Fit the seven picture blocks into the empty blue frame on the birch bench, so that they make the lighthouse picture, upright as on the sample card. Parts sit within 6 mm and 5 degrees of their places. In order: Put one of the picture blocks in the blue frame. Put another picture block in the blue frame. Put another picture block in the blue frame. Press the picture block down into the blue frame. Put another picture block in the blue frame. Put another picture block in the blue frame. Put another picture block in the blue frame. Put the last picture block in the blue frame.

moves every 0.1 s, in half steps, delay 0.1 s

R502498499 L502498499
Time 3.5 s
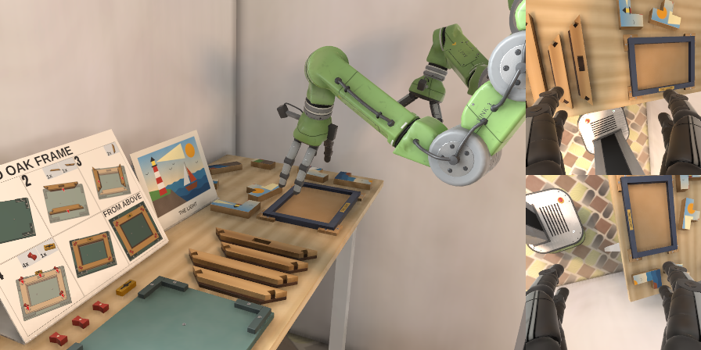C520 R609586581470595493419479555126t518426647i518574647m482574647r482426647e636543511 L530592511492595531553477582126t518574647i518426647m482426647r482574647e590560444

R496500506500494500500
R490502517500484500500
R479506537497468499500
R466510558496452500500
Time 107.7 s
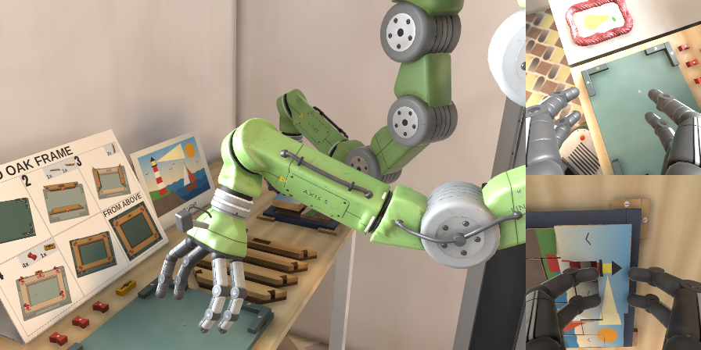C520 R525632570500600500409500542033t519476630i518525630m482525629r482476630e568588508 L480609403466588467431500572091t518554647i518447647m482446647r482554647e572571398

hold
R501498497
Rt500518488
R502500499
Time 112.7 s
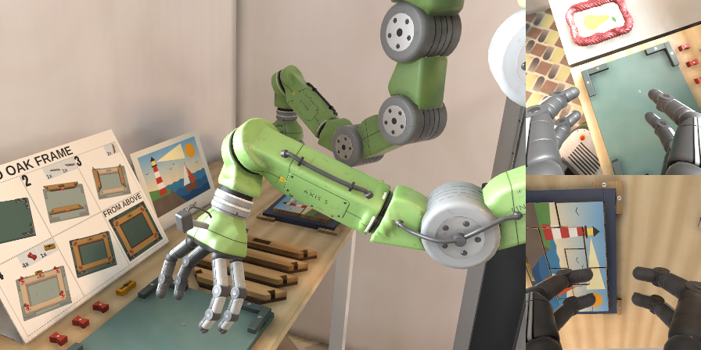C520 R522616584500600500409500542046t518469630i518531631m482531630r482469631e561580520 L480609403466588467431500572091t518554647i518447647m482446647r482554647e572571398

R480438574
R484444568
R486454554
R492466536
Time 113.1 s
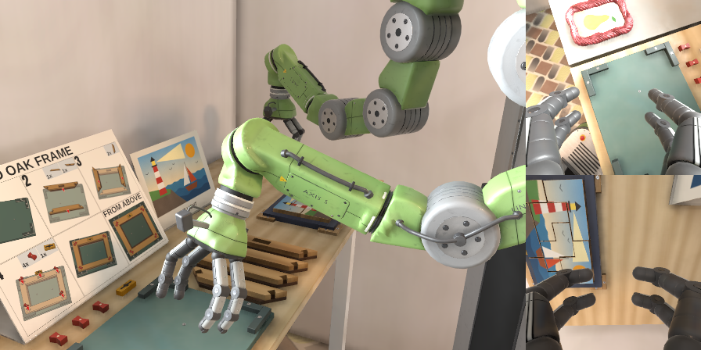C520 R517605600500600500409500542046t518469630i518531631m482531630r482469631e554568535 L480609403466588467431500572091t518554647i518447647m482446647r482554647e572571398

R495480519
hold
hold
hold
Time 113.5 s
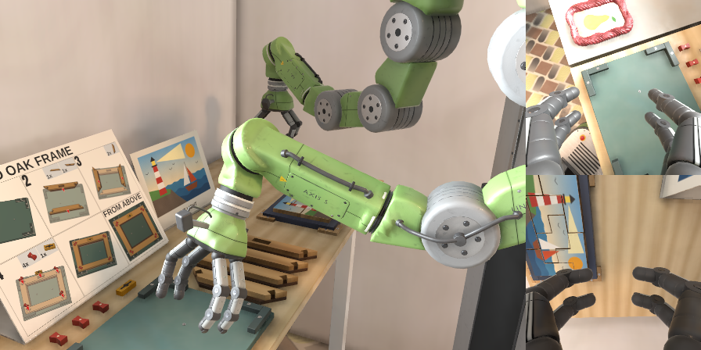C520 R516601604500600500409500542046t518469630i518531631m482531630r482469631e552564540 L480609402466588467431500572091t518554647i518447647m482446647r482554647e572571398

R504498498
hold
hold
hold
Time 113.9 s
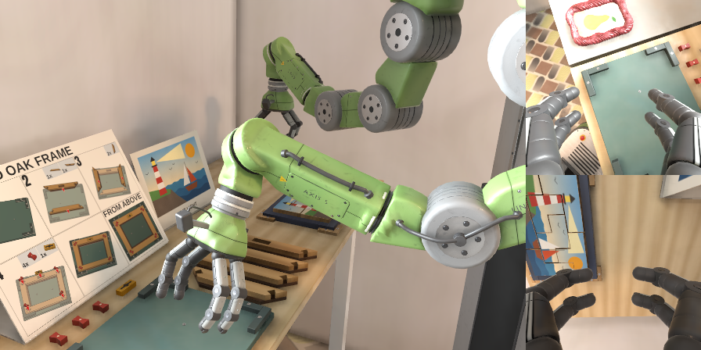C520 R516601604500600500409500542046t518469630i518531631m482531630r482469631e552564540 L480609403466588467431500572091t518554647i518447647m482446647r482554647e572571398

R504498498
hold
hold
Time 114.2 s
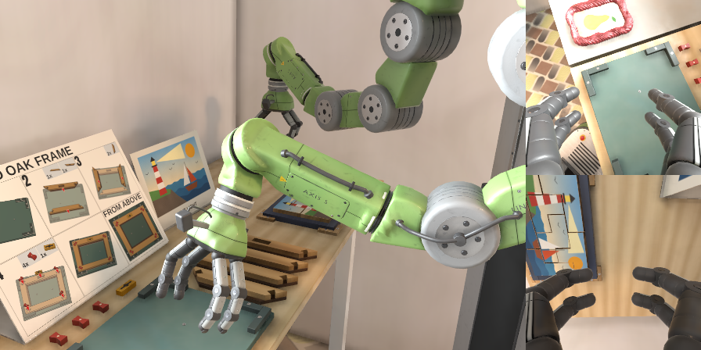C520 R516601604500600500409500542046t518469630i518531631m482531630r482469631e552564540 L480609403466588467431500572091t518554647i518447647m482446647r482554647e572571398

hold
hold
hold
hold
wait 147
done
